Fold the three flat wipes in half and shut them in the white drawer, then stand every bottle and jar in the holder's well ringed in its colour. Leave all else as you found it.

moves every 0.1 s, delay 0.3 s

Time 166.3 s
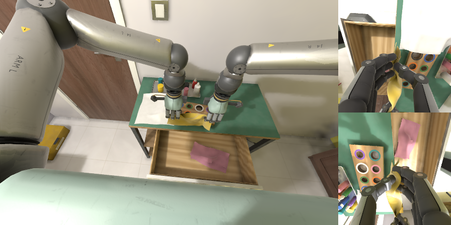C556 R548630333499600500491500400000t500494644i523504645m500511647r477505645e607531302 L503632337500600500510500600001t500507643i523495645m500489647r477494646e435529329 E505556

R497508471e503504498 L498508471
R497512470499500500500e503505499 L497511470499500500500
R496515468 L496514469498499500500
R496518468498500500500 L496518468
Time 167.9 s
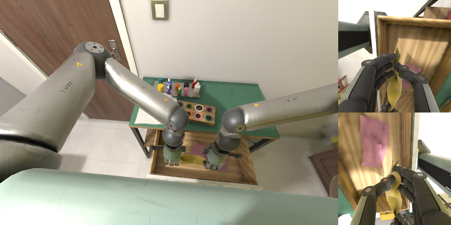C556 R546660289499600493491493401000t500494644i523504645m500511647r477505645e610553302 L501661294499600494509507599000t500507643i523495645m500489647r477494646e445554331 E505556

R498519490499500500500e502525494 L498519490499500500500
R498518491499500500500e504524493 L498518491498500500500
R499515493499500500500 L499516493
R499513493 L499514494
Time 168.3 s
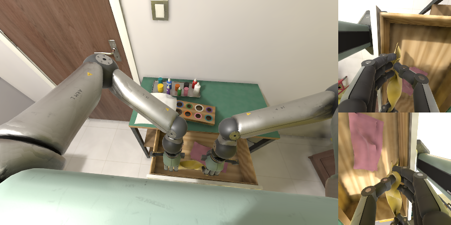C556 R545670284499600491491491401000t500494644i523504645m500511647r477505645e610563301 L500671289499600491509509599000t500507643i523495645m500489647r477494646e447564330 E505556

R499510494 L499510495
R499507496 L498507496
R499503498
hold
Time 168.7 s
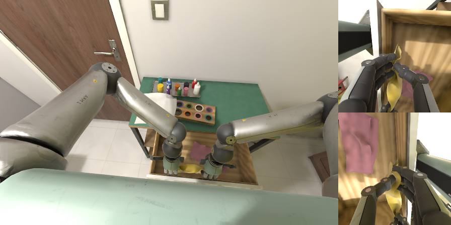C556 R545676282499599490491490401000t500494644i523504645m500511647r477505645e610569299 L500678286498600490509510599000t500507643i523495645m500489647r477494646e448569329 E505556

L500499499
hold
hold
hold
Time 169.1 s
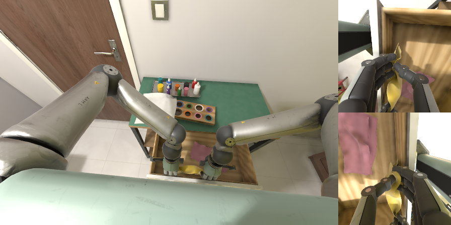C556 R545677281499599490491490401000t500494644i523504645m500511647r477505645e610570299 L500678286499600490509510599000t500507643i523495645m500489647r477494646e448570329 E505556

R499499500
L499500500
hold
hold
hold
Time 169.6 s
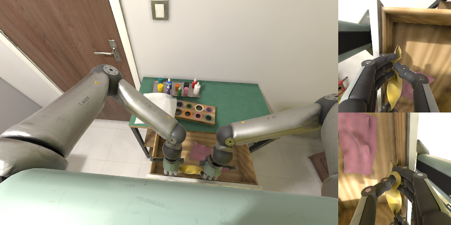C556 R545677282499599490491490401000t500494644i523504645m500511647r477505645e610570299 L500678286499600490509510599000t500507643i523495645m500489647r477494646e448570329 E505556

hold
R499503500499500500500 L500502500499500500500
R500506501 L500506501
R500508502499500500500 L499509502499500500500
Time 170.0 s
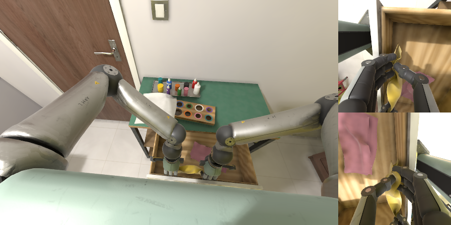C556 R545677282499600490491490401000t500494644i523504645m500511647r477505645e609570299 L500678286499600490509510599000t500507643i523495645m500489647r477494646e448570329 E505556

R499509502 L499510502
R499510502 L499510502
R500509502500500500500 L500509502
R500508503 L500508503
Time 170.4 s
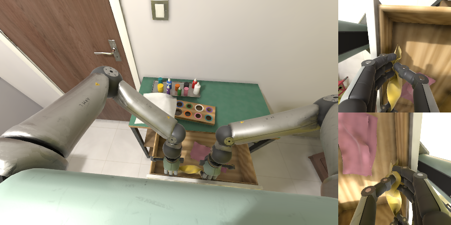C556 R545680283499599489491488401000t500494644i523504645m500511647r477505645e609572299 L500682287498599489509512599000t500507643i523495645m500489647r477494646e447572328 E505556

R499508504 L500508504500500500500
R499507505 L499507504
R500506504 L499507505
R500506505 L500506505
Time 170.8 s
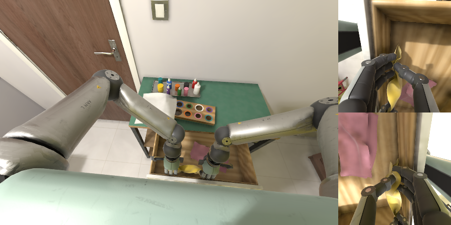C556 R545684284498599488491488401000t500494644i523504645m500511647r477505645e608574299 L501686288498599488509512599000t500507643i523495645m500489647r477494646e447574327 E505556

R500506505 L500506505
R500505505 L500505505
R500505505 L500505506
R499504506501500500500 L500504506
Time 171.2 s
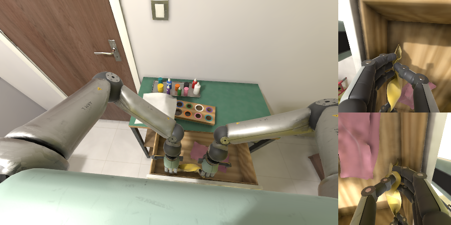C556 R546687286498599488491488401000t500494644i523504645m500511647r477505645e608575299 L501689290498599488509512599000t500507643i523495645m500489647r477494646e447575327 E505556

R500504507 L500504506501500500500
R500504507501500500500 L500504507502500500500
R500504507502500500500 L500504507502500499500
R500504507 L500505507502500499500
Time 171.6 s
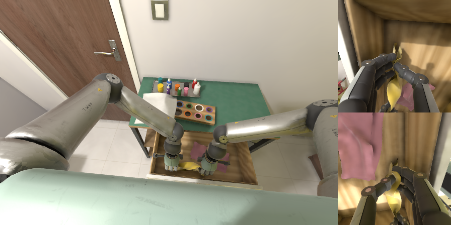C556 R546690289498599489491489401000t500494644i523504645m500511647r477505645e607576299 L501691294498599488509512599000t500507643i523495645m500489647r477494646e447576327 E505556

R500505506502500499500 L500505507e503499500
R500506507 L500505507502500500500
R500506507501500500500 L500505508
R500506507502500500500 L500507507501500500500
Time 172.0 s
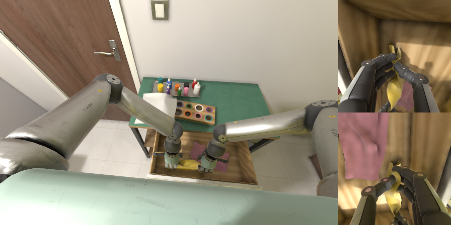C556 R546692293498600491491491401000t500494644i523504645m500511647r477505645e607577299 L501694297499600491509509599000t500507643i523495645m500489647r477494646e447577327 E505556

R500507508 L500507508502500500500
R500507508502500500500 L500507508
R500507508e496501503 L500508508502500499500e496509497
R501507507502500500500 L500508508e494512496
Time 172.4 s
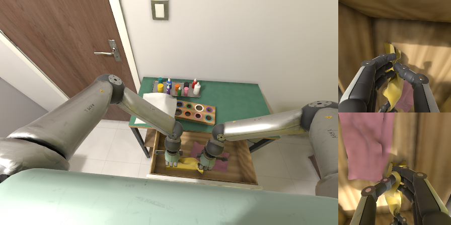C556 R547695296499600493491493401000t500494644i523504645m500511647r477505645e606578299 L502696300499600493509507599000t500507643i523495645m500489647r477494646e448577326 E505556

R500507509 L499507508502499500500e497511496
R500507508 L500507508e499507497
R500507507501500500500 L501507507501500500500
R500507507502500500500 L501507508
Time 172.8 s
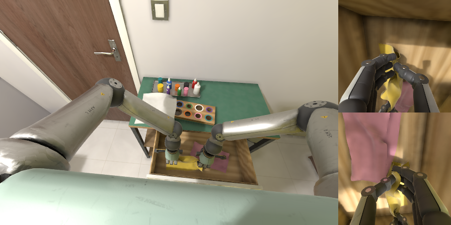C556 R547699300499600496491495401000t500494644i523504645m500511647r477505645e605579300 L502700305499600495509505599000t500507643i523495645m500489647r477494646e446582325 E505556

R501508507 L500508507501500499500
R500508508501500499500 L500508507502500499500
R500508509501500499500 L500508508
R500507508502500500500 L500508508501500500500
